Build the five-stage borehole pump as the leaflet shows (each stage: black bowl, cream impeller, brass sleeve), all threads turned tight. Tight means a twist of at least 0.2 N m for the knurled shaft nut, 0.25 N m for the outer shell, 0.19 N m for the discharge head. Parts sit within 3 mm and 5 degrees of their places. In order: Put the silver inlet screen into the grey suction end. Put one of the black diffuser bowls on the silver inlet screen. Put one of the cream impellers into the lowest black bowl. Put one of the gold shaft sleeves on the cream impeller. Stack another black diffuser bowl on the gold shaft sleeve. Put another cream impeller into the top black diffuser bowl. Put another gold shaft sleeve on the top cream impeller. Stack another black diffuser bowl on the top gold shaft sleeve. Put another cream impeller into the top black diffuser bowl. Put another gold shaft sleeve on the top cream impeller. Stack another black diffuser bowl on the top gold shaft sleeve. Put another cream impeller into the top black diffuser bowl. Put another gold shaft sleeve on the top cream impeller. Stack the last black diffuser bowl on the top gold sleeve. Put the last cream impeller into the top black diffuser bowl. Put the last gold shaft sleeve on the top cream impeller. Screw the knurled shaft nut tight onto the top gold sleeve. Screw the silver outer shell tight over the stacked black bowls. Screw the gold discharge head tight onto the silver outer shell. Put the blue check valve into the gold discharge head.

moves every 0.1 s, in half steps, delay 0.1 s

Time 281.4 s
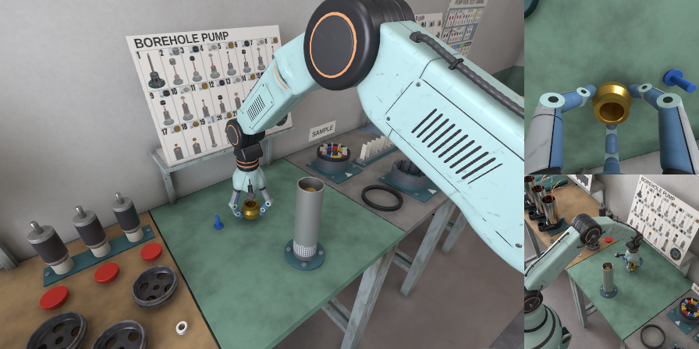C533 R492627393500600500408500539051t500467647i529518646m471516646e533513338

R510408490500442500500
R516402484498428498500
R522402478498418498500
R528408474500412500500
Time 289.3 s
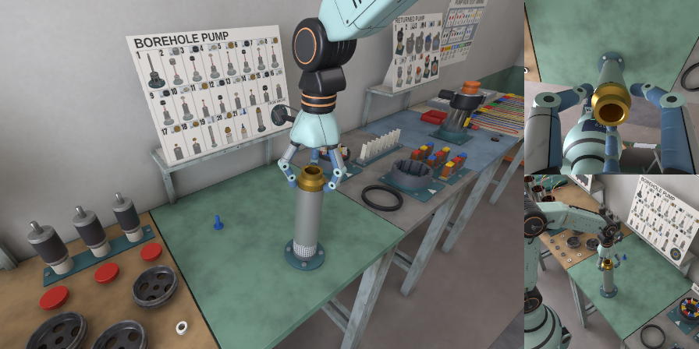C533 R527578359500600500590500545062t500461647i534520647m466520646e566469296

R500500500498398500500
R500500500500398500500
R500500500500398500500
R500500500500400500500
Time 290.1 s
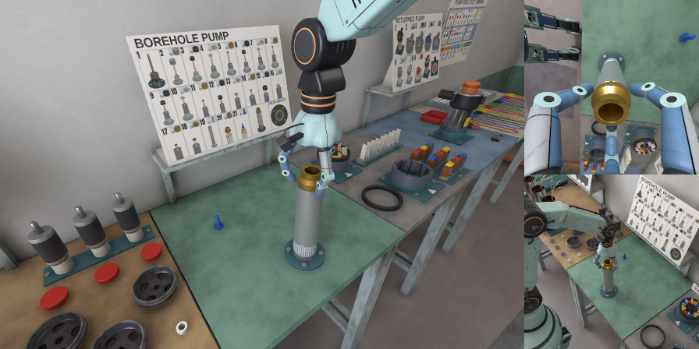C533 R527578359500600500464500593062t500461647i534520647m466520646e566469296

R500500500498398500500
R500500500500398500500
R500500500500398500500
R500500500500398498500
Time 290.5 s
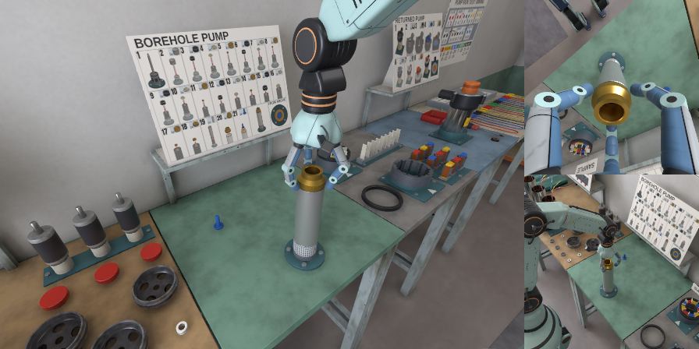C533 R527578359500600500409500541062t500461647i534520647m466520646e566469296

R500500500500400498500
R500500500500398500500
R500500500500398500500
R500500500500396500500
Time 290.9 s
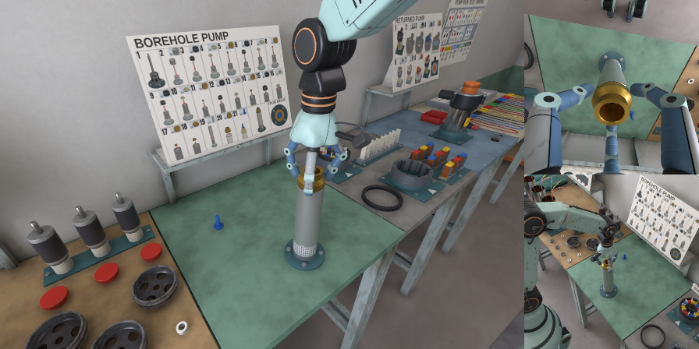C533 R527578359500600500410500456062t500461647i534520647m466520646e566469296

R500500500500398500500
R500500500500398500500
R500500500500398498500
R500500500500398498500
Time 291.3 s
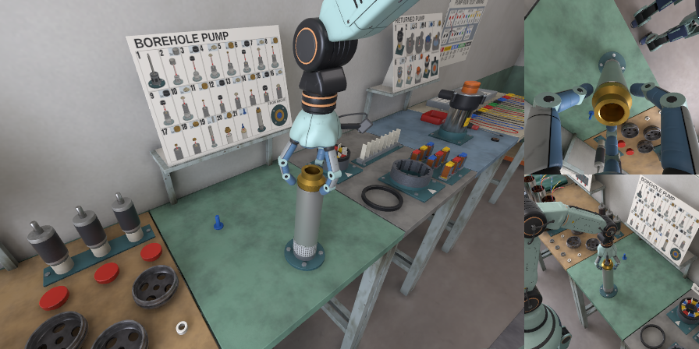C533 R527578359500600500468500405062t500461647i534520647m466520646e566469296

R500500500500398500500
R500500500500406500500
R500500500500440500500
hold
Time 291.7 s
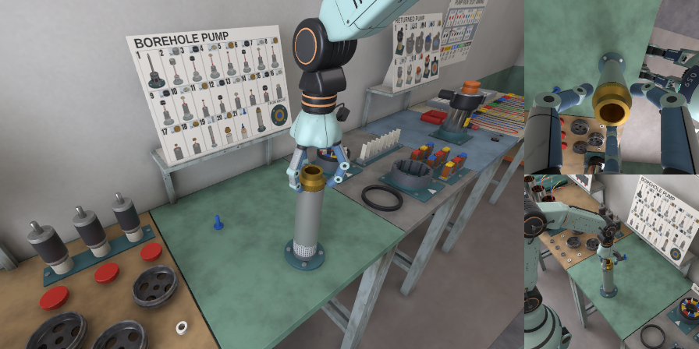C533 R527578359500600500528500404062t500461647i534520647m466520646e566469296

hold
R500500500500500500500
hold
Rt500505500i496497500m504498500
R500500500500502500500
R500500500500506500500t500505500i496497500m504497500
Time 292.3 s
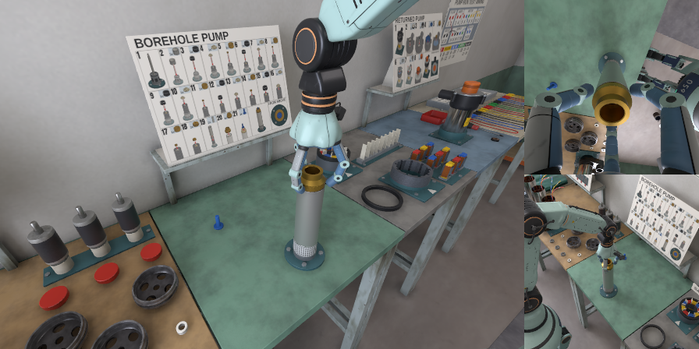C533 R527578359500600500532500405055t500465647i531518647m469518646e566469296

R500500500500514500500t500505500i499500500m504497500
R500500500500526500500t500503499i496498499m503498499
R500500500500542500500t500507498i489495497m509494497
R500500500500556500500t500512496i483491494m515491494
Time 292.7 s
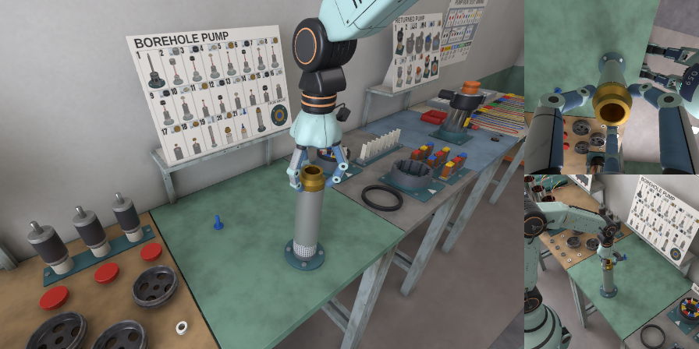C533 R527578359500600500512500401053t500466647i530517647m470518646e566469296

R500500500500576500500t500513496i482491494m516490494
R500498500500592500500
R500498500500600500500
R500500500502604502500
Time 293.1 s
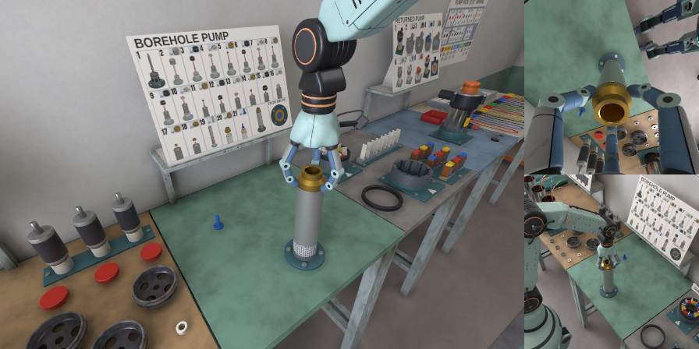C533 R527578359500600500457500410051t500467646i529517646m471517646e566469296

R500498500502604502500
R500498500500604500500
R498500500500604500500
R498498500500602500500
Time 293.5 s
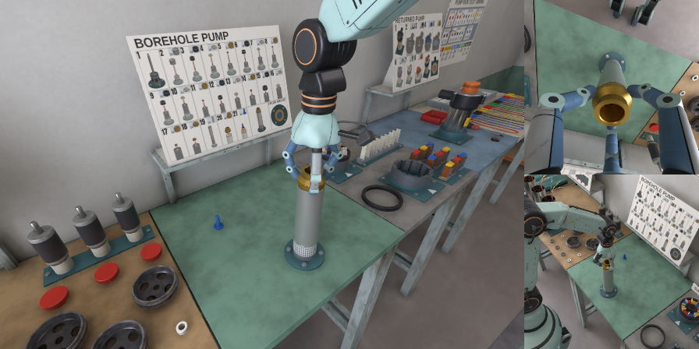C533 R527578358500600500403500477051t500467646i529516646m471517646e566469296

R500498500500600502500
R500500502502604502500
R500498502502604500500
R498498500500602500500
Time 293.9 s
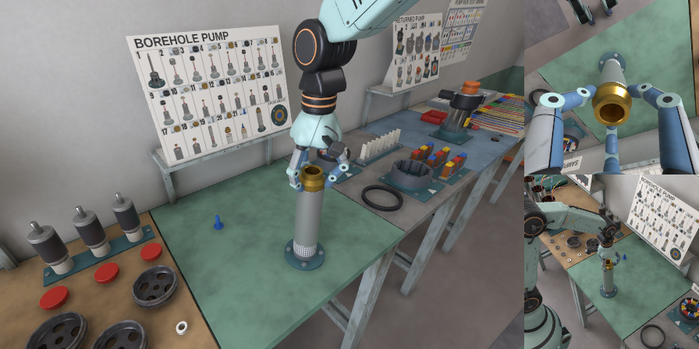C533 R527578358500600500410500544051t500467646i529516646m471517646e566469296

R500500502500602500500
R500498502502602500500
R500498500502602500500
R500500502500602502500
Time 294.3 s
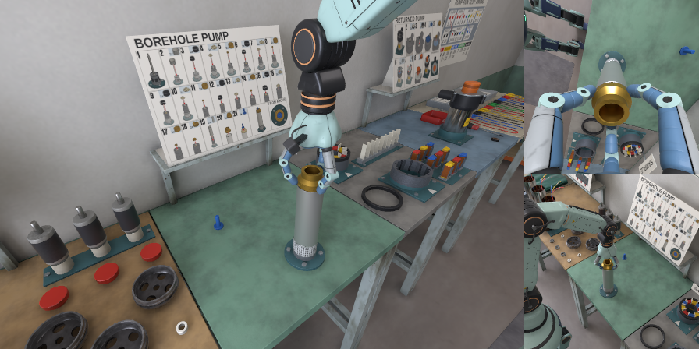C533 R527578358501600500467501594051t500467646i529516646m471517646e566469296

R500500502500604502500
R500498502502602500500
R500498500502600500500
R500500500500604500500
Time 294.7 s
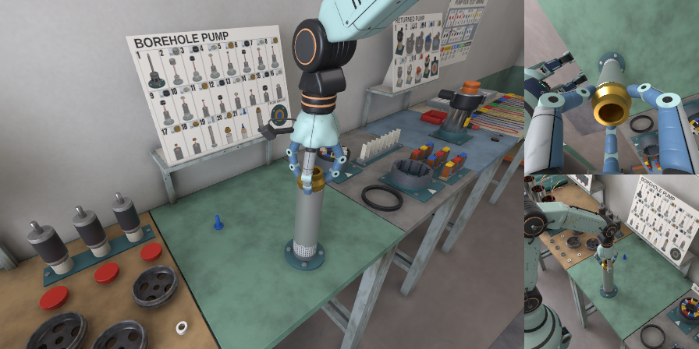C533 R527579358500600500543500590051t500467646i529516646m471516646e566469296

R500500502500604500500
R500498502500602500500
R500498500502602500500
R500500500502602500500i485491494m517492494
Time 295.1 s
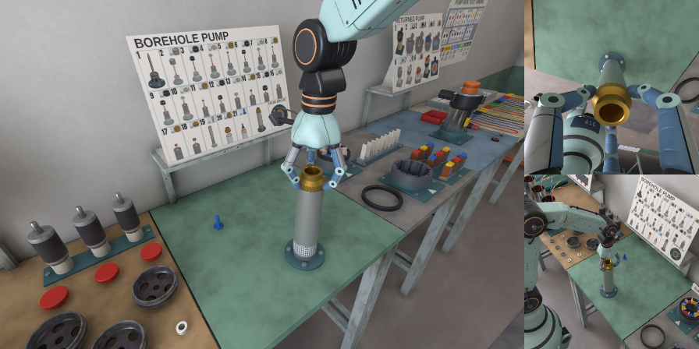C533 R527579359499600499594501533051t500467646i529517646m470516646e566469296

R500500500500604500500
R500498500500604500500
R500498500500604500500
R500500500500594500500
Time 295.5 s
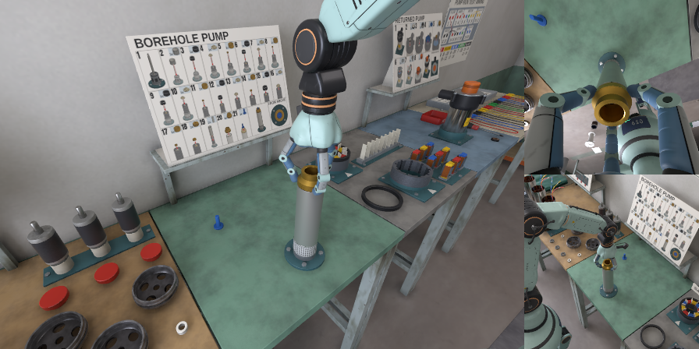C533 R527579358499600500585500448051t500467646i529516646m471517646e566469296

R500500500500558500500
R500498500500518500500
hold
hold
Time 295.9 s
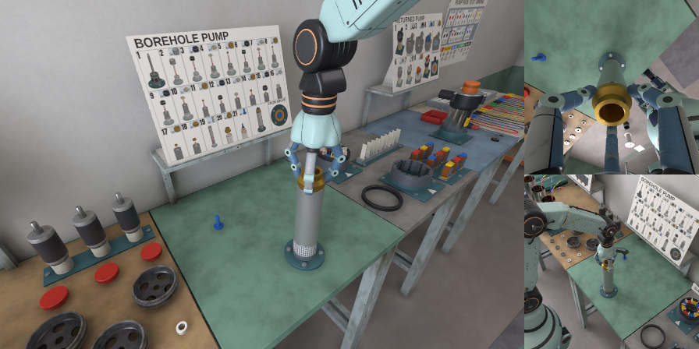C533 R527579358499600500569500428051t500467646i529516646m471517646e566469296

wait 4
Rt500507498i492495497m508495497
R500498500500496500500t500499500i499500500m501500500
R500498500500486500500t500498500i502501500m498501500
R500498500500474500500t500496500i503502500m497502500
R500498500500460500500i503501500m497502500
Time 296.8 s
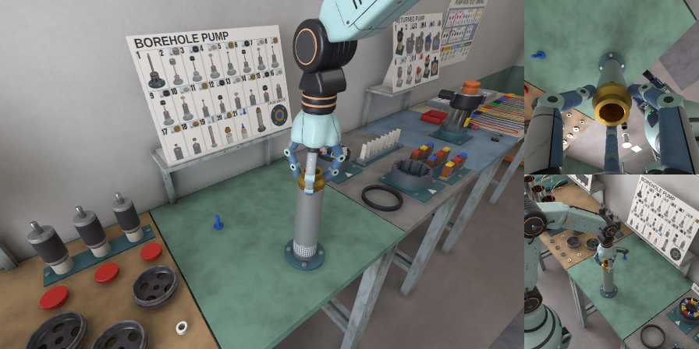C533 R527578359499600500573500431054t500465647i531518647m469518647e566469296

R500500500500444500500t500497500
R502500500500424498500
R502500500500406498500i501501500
R500500500500400500500
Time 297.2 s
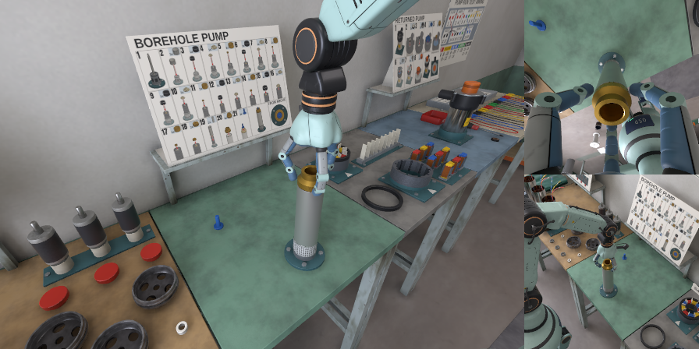C533 R527578359500600500595500468060t500462647i533519647m467519646e566469296

R500500500500398500500
R500500500498398500500
R500500500498398500500
R500500500500400500500
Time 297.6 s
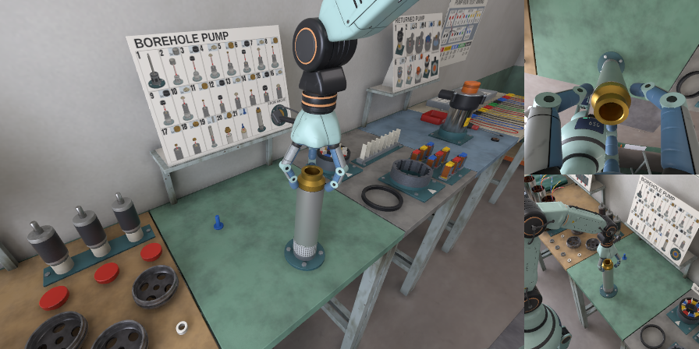C533 R527578359500600500590500544061t500462647i534519647m467519646e566469296

R500500500500398500500
R500500500500398500500
R500500500500398500500
R500500500500398498500
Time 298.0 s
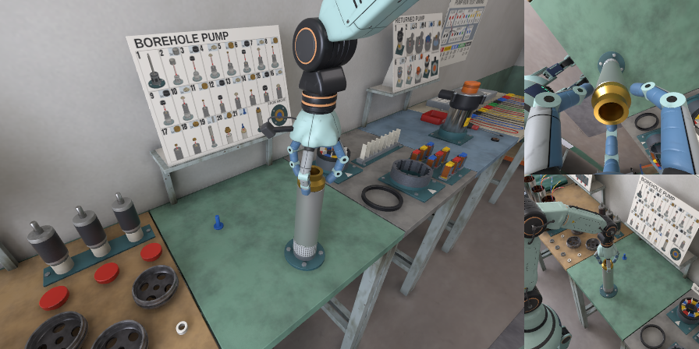C533 R527578359500600500533500595061t500462647i534519647m467519646e566469296

R500500500500396498500
R498500500498398500500
R500500500498396500500
R500500500500396500500
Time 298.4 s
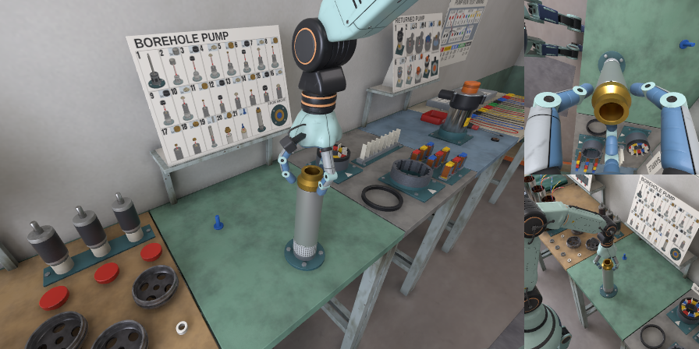C533 R527578359500600500457500590061t500462647i534519647m467519646e566469296

R500500500500398500500
R500500500500398498500
R500500500500400498500
R500500500500396500500
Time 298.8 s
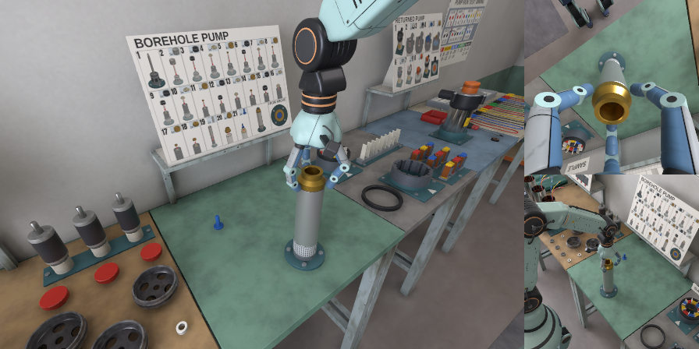C533 R527578359500600500406500533061t500462647i534519647m467519646e566469296

R500500500500398500500
R500500500500396500500
R500500500500398500500
R500500500500398498500
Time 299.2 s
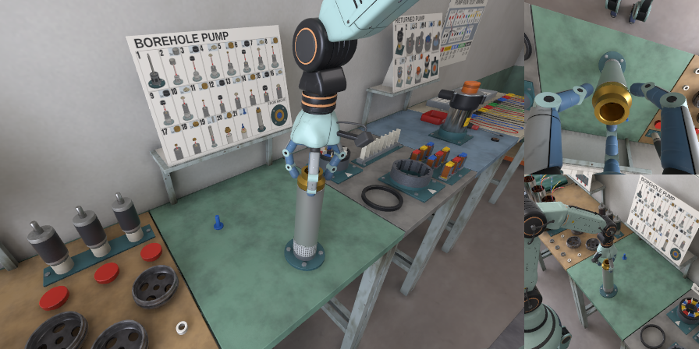C533 R527578359500600500410500456061t500462647i534519647m467519646e566469296

R500500500500398498500
R500500500500398500500
R500500500500398500500
R500500500500396500500
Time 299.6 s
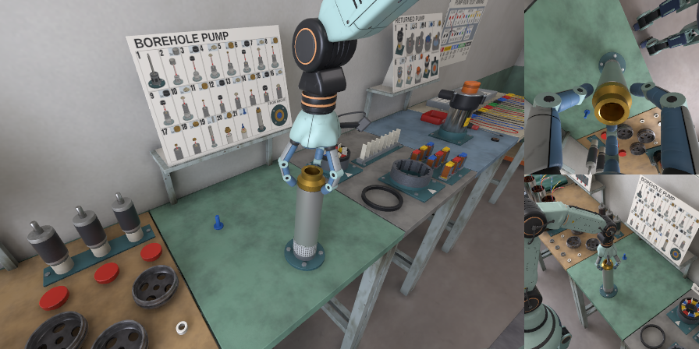C533 R527578359500600500467500406061t500462647i534519647m467519646e566469296

R500500500500404500500
R500500500500442500500
hold
hold
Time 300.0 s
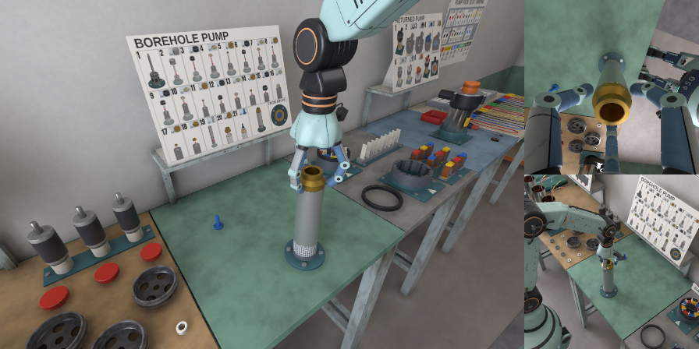C533 R527578359499600500531500405061t500462647i534519647m467519646e566469296

R500500500500500500500
hold
Rt500505500i496498500m504497500
R500500500500502500500
R500500500500506500500t500505500i496498500
R500500500500514500500t500502500i496498500m504498500
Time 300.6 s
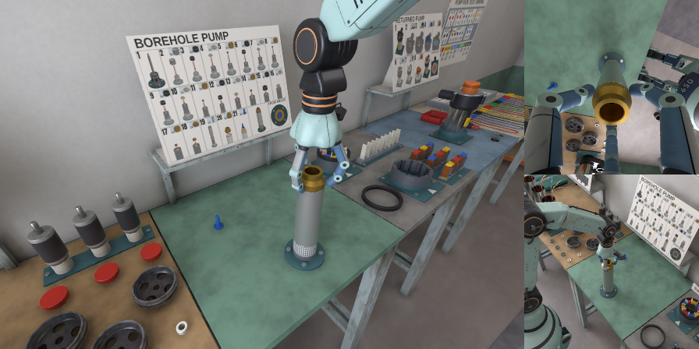C533 R527578358499600500531500405055t500465647i531518646m469518646e566469296

R500500500500526500500i497499499m503498499
R500500500500540500500t500507498i491495497m509494497
R500500500500556500500t500513496i485492495m515491495
R500500500500576500500t500514496i483491494m517490494
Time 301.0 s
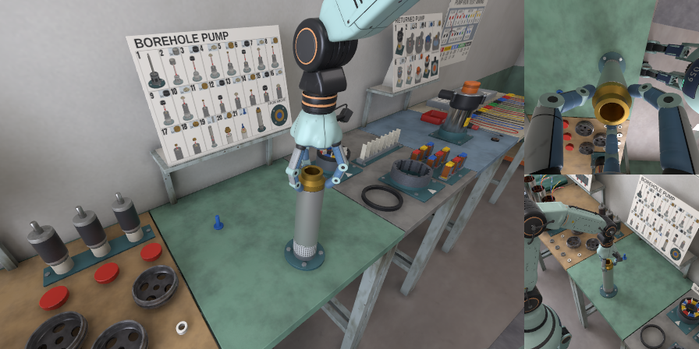C533 R527578358500600500512500401053t500466647i530517646m471517646e566469296

R500500500500594500500m516490494
R500500500500602500500t500513496
R500500500500604500500
R500500500500602500500
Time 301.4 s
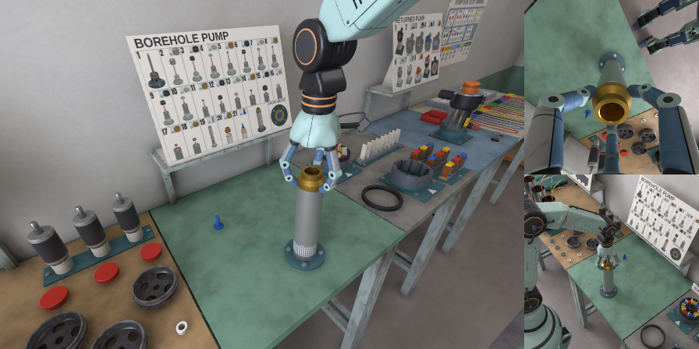C533 R527578359500600500440500420051t500467646i529517646m471517646e566469296

R500500500500604500500
R500500500500600500500
R500500500500602502500
R500500500502604502500
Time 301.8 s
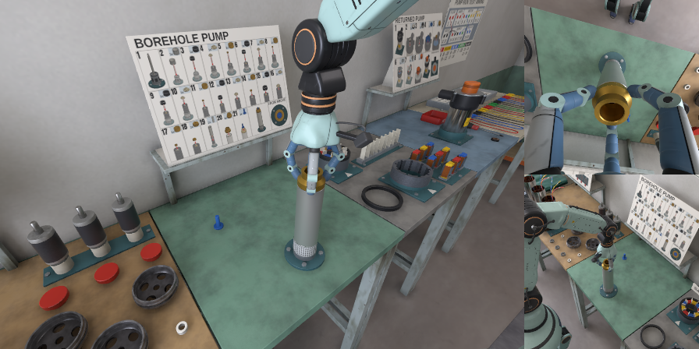C533 R527578359500600500403500476051t500467646i529517646m471517646e566469296

R500500500500604500500
R498500500500600500500
R500500500500602500500
R500500500500604500500
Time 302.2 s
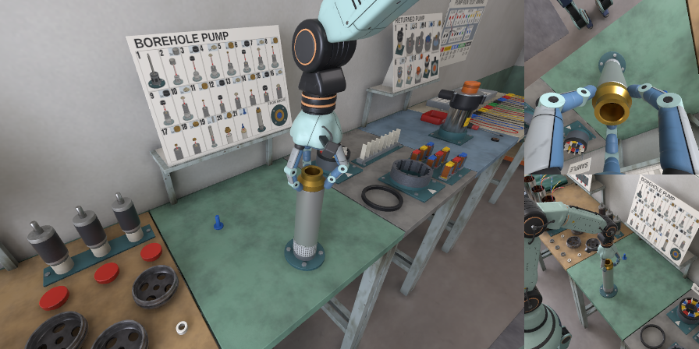C533 R527579358500600500415501552051t500467646i529517646m471517646e566469296

R500500502502604500500
R500500502502604500500
R500500500500600502500
R500500502500600502500
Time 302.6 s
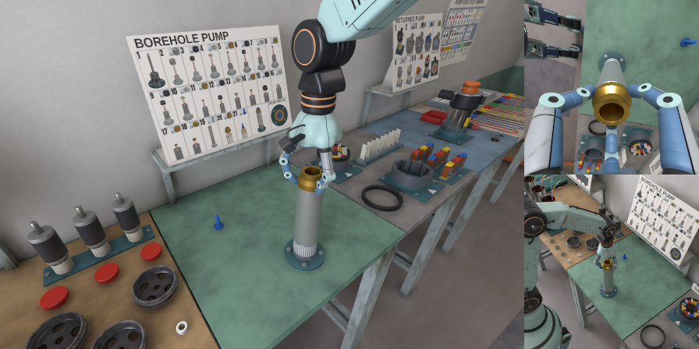C533 R527579358500600499486501599051t500467646i529517646m471517646e566469296

R500500502502604500500
R500500500502602500500
R500500500500600500500
R500500502500602500500
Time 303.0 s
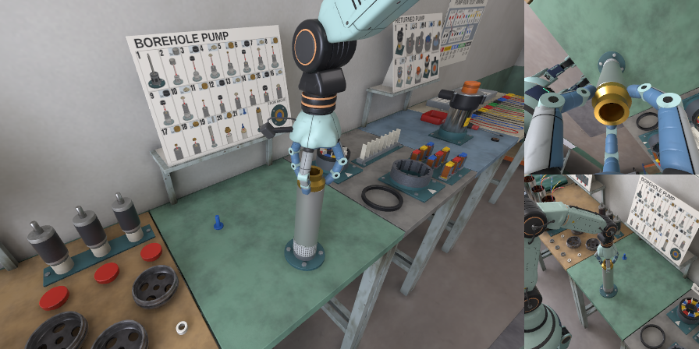C533 R527579358500600500552500585051t500467646i529517646m471517646e566469296

R500500502502604500500
R500500500502604500500
R500500502500602500500
R500500502500602500500
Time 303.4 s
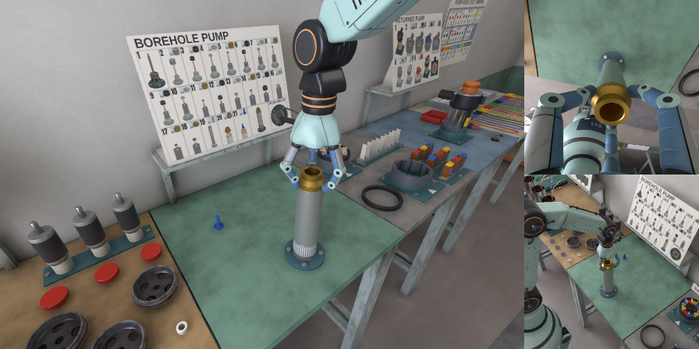C533 R527579358500600500597500523051t500467646i529517646m471517646e566469296

R500500500502602500500
R500500500502604500500
R500500500500596500500
R500500500500558500500m515489494
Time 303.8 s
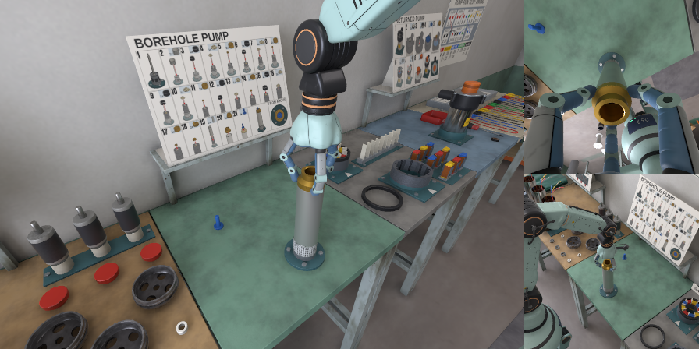C533 R527579358500600500585500448051t500467646i529517646m471517646e566469296

R500500500500520500500
hold
hold
hold
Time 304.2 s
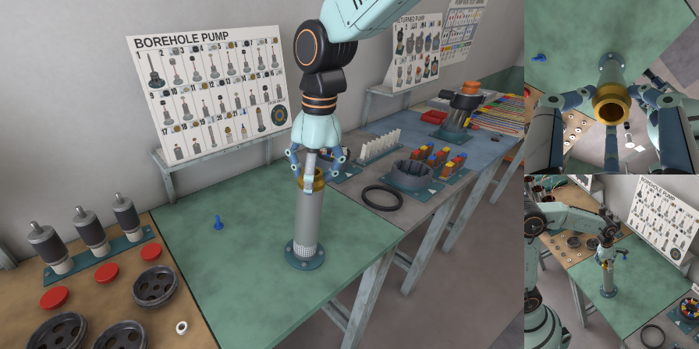C533 R527579358499600500569500427051t500467646i529517646m471516646e566469296

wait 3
Rt500507498i492495498m508495498
R500500500500496500500t500499500i499500500m501500500
R500500500500486500500t500498500i502501500m498501500
R500502500500474500500t500496500i504502500m497502500
R500502500500460500500m497502500
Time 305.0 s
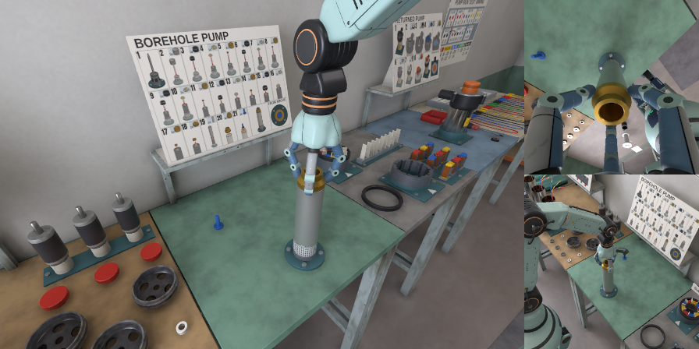C533 R527579358499600500572500431054t500465647i530518646m469517647e566469296

R500500500500446498500
R500500500500426498500t500499500
R500500500500408500500t500499500m499501500
R500500500500402500500i501500500
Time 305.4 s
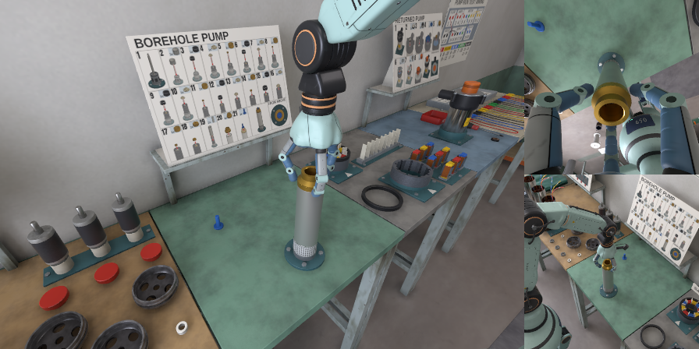C533 R527579358500600500594500467060t500462647i533519646m467518647e566469296

R500500500500402500500
R500500500498402500500
R500500502498402500500
R500500502500404500500
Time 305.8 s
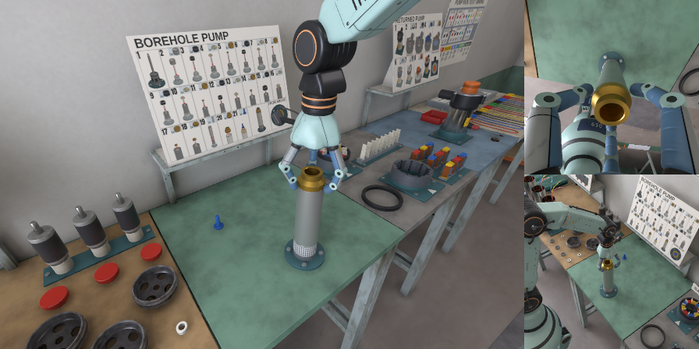C533 R527579358500600499587500549061t500461647i534519646m466519647e566469296

R500500500500404500500
R500500498500402500500
R500500500500402498500
R500500500500400498500
